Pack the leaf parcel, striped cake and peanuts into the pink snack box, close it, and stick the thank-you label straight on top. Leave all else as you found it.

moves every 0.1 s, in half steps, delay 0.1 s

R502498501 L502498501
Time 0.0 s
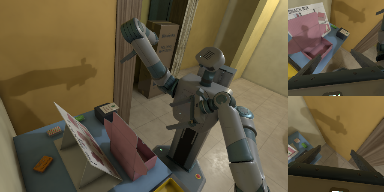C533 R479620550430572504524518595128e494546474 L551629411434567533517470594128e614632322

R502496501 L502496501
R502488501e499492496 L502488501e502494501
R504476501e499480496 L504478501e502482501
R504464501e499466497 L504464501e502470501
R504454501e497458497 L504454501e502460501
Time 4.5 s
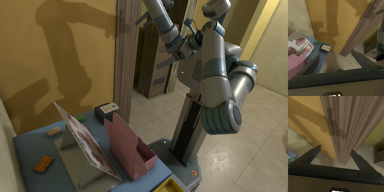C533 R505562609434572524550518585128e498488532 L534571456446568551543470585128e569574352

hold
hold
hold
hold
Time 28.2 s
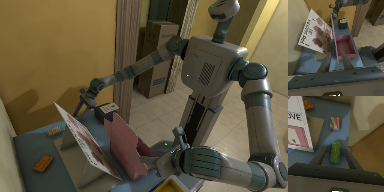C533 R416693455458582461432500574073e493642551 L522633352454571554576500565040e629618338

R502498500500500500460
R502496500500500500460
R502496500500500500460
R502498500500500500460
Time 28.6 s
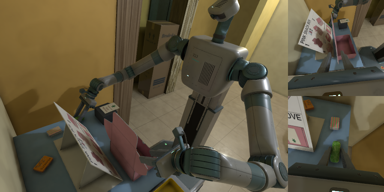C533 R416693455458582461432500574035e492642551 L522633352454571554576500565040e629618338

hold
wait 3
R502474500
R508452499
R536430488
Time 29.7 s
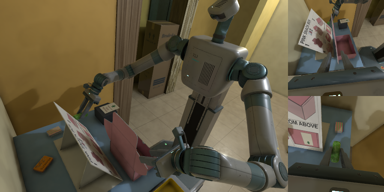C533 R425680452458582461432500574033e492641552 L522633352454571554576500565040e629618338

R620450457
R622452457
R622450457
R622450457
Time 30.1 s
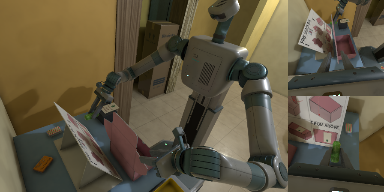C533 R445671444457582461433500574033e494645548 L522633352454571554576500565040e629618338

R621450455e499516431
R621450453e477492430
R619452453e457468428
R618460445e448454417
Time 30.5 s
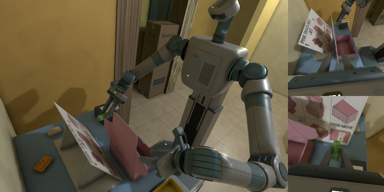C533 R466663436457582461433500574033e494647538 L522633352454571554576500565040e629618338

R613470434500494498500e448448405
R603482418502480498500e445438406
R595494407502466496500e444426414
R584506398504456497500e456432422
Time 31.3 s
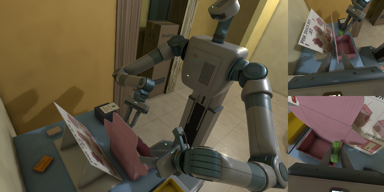C533 R501660404473584452412499547033e481630504 L522633352454571554576500565040e629618338

R569522386502454496500
R561518403500460498500
R548514427500468498500
R530506457
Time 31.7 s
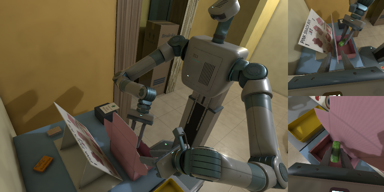C533 R512664385487585449403499523033e484629491 L522633352454571554576500565040e629618338

hold
R504498497498498500500
R500498502
R500498502
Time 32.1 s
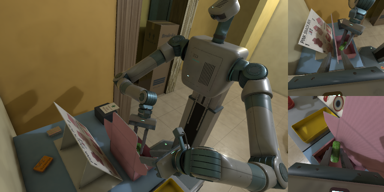C533 R515665381491585448402500517033e485629489 L522633352454571554576500565040e629618338

R500502502
R500518502
R502542502
R502574502
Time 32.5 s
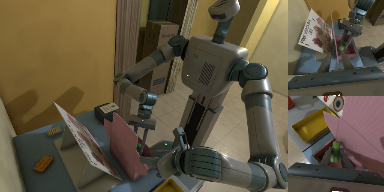C533 R515667380491585448402500517033e485631490 L522633352454571554576500565040e629618338

R502596502
R502600502
R500588502
R500568502
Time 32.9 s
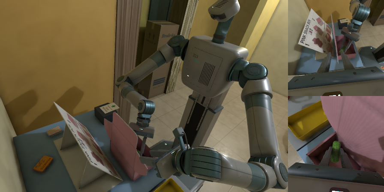C533 R515683380491585448402500517033e490638494 L522633352454571554576500565040e629618338

R502552502
R502530502
hold
R499502504500498500500
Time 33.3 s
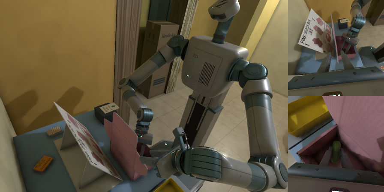C533 R515692380490584447402500517033e492641495 L522633352454571554576500565040e629618338

hold
hold
R501502504502500498510
hold
hold
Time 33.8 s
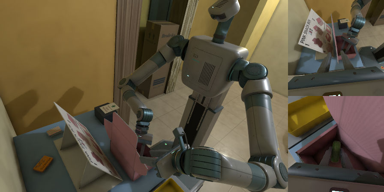C533 R515692380491584447401500517033e492641496 L522633352454571554576500565040e629618338

hold
hold
hold
R500498502502500500500
hold
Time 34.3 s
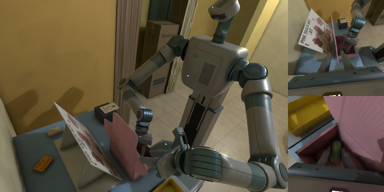C533 R515692380491585447401500517043e492641495 L522633352454571554576500565040e629618338

hold
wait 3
R499496504
hold
hold
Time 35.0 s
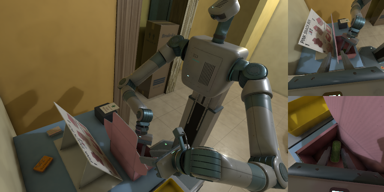C533 R515692380491585448401500517043e492641495 L522633352454571554576500565040e629618338

R500498502
Re494492497
hold
R500486502
R499466504
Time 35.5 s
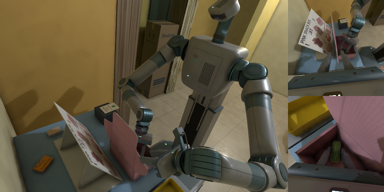C533 R515692380491585448401500517043e491640495 L522633352454571554576500565040e629618338

R499432504
R500400502
R497380508
R490376519
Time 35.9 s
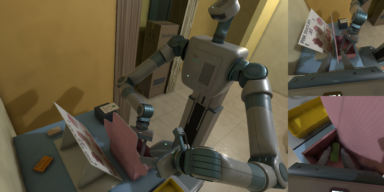C533 R515682380491585448401500517043e488636494 L522633352454571554576500565040e629618338

R472400543500502500503
R450438572500504500500
R433474598500506500503
R423492611500506500500
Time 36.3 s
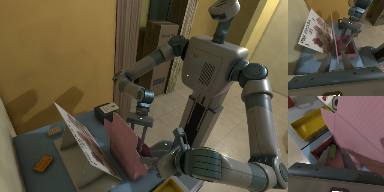C533 R511665386490585447402500518046e482629496 L522633352454570554576500565040e629618338

R421496613498506500503e465478631
R423498613498506500500e471472633
R423498611498506500500e477468634
R423498611
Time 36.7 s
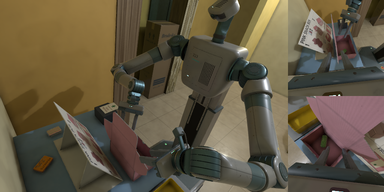C533 R495664408488584447402500522052e475624525 L522633352454571554576500565040e629618338

R423500611500506500505 L502498502
R421498611500506502500
R423500611500506502503
R423498613498506500500
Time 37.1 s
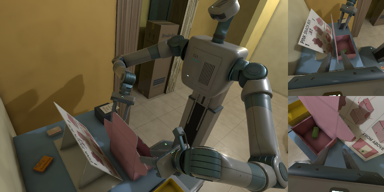C533 R481664427486584447403500525060e474617549 L522633352454571554576500565040e629618338

R423498611498506500500e513436623
R423498611498506500500
R423500611500506502505
R423498611500506500500
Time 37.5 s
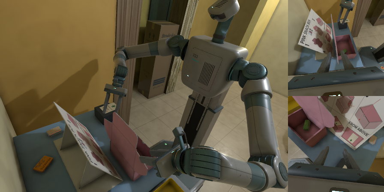C533 R469664444484583447404500528060e476608565 L522633352454571554576500565040e629618338

R422496609500506502503
R418496606498506500500
R408498589498506502504
R393498561498508502500
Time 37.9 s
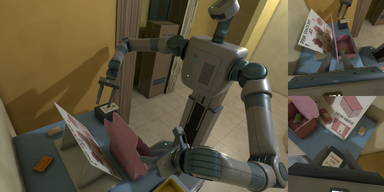C533 R453664466482583447405500532072e483594586 L522633352454571554576500565040e629618338

R385498518498508502503
R382498475500508500500e471528446
R389498439500508500503e459546414
R393498420500508502500e455548397
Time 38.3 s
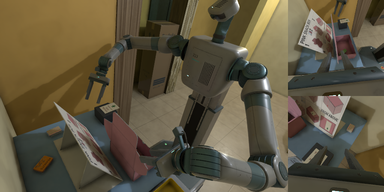C533 R433664468480582447407500536078e479596580 L522633352454571554576500565040e629618338

R398496412500506502503
R400496413500506502500
R401496411500506502503
R400500411499508504500
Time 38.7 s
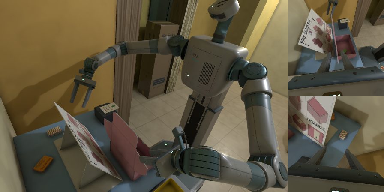C533 R414664454478582447408501539084e472603560 L522633352454571554576500565040e629618338

R411512410499508504503
R424534414498508504500
R449562425498508504500
R473586440
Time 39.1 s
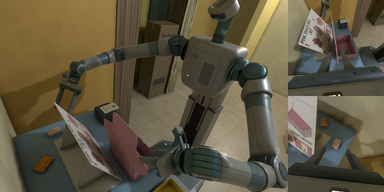C533 R398667439476581447410501543087e468609539 L522633352454571554576500565040e629618338

R491592457
R496584467
R499560478502502502500
R500530488
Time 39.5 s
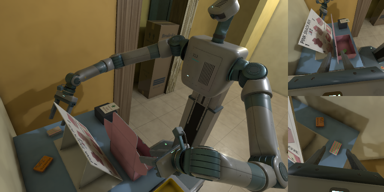C533 R395683431474581447410501544087e470615528 L522633352454571554576500565040e629618338

hold
R502500500
hold
R502498500
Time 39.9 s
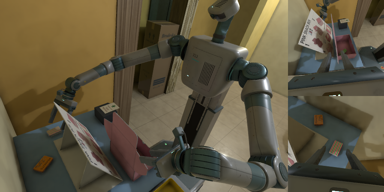C533 R395685430473581448411500545087e470616527 L522633352454571554576500565040e629618338

R502504498
R501518494
R499530492
R499538490
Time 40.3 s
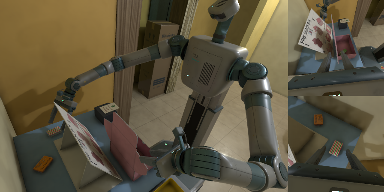C533 R395688429473581448411500545087e471617525 L522633352454571554576500565040e629618338

R499530492
R503518494
hold
hold
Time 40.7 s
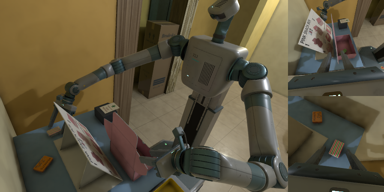C533 R394693428473581448411500545087e472619522 L522633352454571554576500565040e629618338

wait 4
R504496501
hold
hold
hold
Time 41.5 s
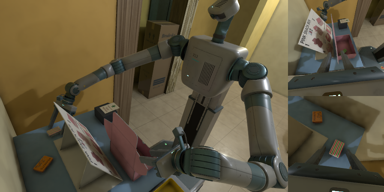C533 R395693427473581448411500545087e472619522 L522633352454571554576500565040e629618338

R502498500498500500460
R502498500498500500460
R504498501500500500460
R504496501500500500460
